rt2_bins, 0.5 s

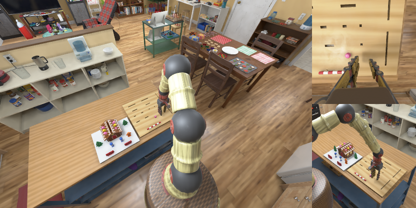R 522 -277 934, 0 0 -100, -6 -100 0, 34. Base. Camera 41 142 1850, 50 -36 -78, -58 -81 0

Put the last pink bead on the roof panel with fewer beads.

0 142 172 131 128 128 128 189 128 128 128
